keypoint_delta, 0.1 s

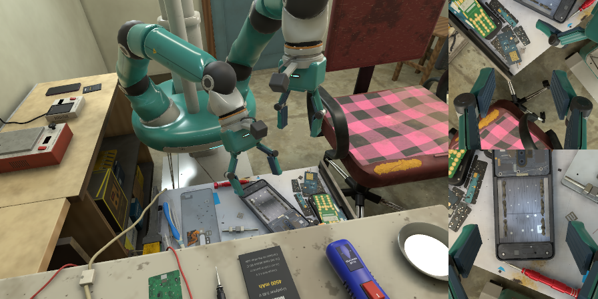R 36 451 394, 30 82 -49, -86 0 -52, 87. L 121 343 445, 1 99 -16, -80 10 60, 59. Camera 498, -6 66 75, 100 9 0

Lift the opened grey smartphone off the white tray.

R501504499 L500500500
